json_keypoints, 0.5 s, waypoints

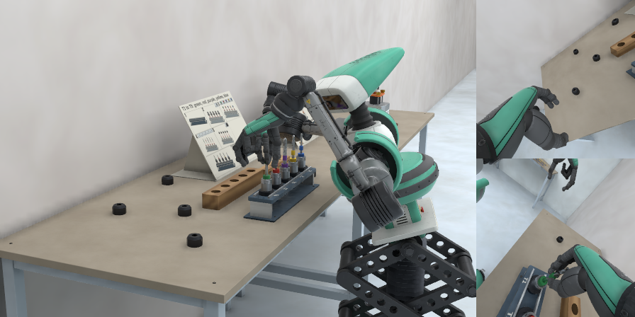R 400 71 976, 0 5 -100, 33 94 4, 5, tips 15 35 124, 24 55 126, 7 55 125, -10 42 56, -22 41 51. L 362 426 1059, 0 -1 -100, -100 9 0, 60, tips 15 -9 124, 24 -84 125, 7 -84 125, -10 -41 66, -22 -39 60. Base. Camera 87 2038 1473, 19 -95 -24, -98 -20 0
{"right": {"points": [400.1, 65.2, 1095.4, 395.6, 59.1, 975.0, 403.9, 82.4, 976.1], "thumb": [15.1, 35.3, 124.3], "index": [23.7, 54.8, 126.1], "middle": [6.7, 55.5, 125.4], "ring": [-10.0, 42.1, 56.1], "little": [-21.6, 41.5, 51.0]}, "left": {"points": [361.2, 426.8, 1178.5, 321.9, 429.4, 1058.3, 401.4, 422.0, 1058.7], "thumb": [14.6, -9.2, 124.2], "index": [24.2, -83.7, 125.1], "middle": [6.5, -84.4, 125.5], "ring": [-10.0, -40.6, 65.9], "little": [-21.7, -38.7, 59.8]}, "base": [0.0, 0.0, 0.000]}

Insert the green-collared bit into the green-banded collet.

{"right": {"points": [400.1, 65.3, 1082.0, 396.6, 61.3, 961.7, 403.3, 80.2, 962.5], "thumb": [16.0, 47.5, 120.5], "index": [22.2, 48.2, 123.8], "middle": [6.3, 49.8, 122.6], "ring": [-10.5, 41.7, 56.6], "little": [-21.0, 40.6, 51.8]}, "left": {"points": [361.0, 426.6, 1178.6, 321.7, 429.2, 1058.4, 401.2, 421.8, 1058.8], "thumb": [14.6, -9.5, 124.1], "index": [24.2, -83.8, 125.1], "middle": [6.6, -84.6, 125.5], "little": [-21.4, -38.6, 59.8]}}
